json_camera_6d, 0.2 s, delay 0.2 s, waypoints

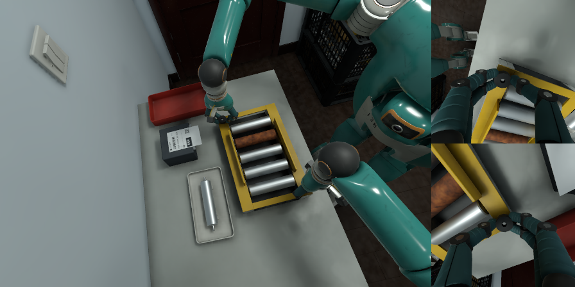R 25 -86 781, 14 40 90, -95 -19 24, 19, tips 0 -18 145, 12 18 146, -12 18 146. L 268 129 646, 12 42 90, -85 52 -13, 19, tips 0 20 145, 12 -16 146, -12 -17 146. Base. Camera 1547, -13 -41 -90
{"right": {"position": [0.025, -0.086, 0.781], "rotation": [-0.270, 0.894, -0.357, -0.953, -0.193, 0.235], "gripper": 0.019, "thumb": [0.000, -0.018, 0.145], "index": [0.012, 0.018, 0.146], "middle": [-0.012, 0.018, 0.146]}, "left": {"position": [0.268, 0.129, 0.646], "rotation": [0.517, 0.750, -0.414, -0.848, 0.515, -0.125], "gripper": 0.019, "thumb": [0.000, 0.020, 0.145], "index": [0.012, -0.016, 0.146], "middle": [-0.012, -0.017, 0.146]}, "base": [0.000, 0.000, 0.000]}

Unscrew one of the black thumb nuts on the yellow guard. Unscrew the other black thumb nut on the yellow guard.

{"right": {"position": [0.023, -0.088, 0.782], "rotation": [0.572, 0.713, -0.405, -0.809, 0.573, -0.135], "gripper": 0.004, "thumb": [0.000, -0.014, 0.144], "index": [0.012, 0.015, 0.145], "middle": [-0.012, 0.015, 0.145]}, "left": {"position": [0.269, 0.127, 0.646], "rotation": [0.984, 0.067, -0.166, -0.130, 0.907, -0.401], "gripper": 0.005, "thumb": [0.000, 0.016, 0.144], "index": [0.012, -0.014, 0.145], "middle": [-0.012, -0.015, 0.145]}, "base": [0.000, 0.000, 0.000]}
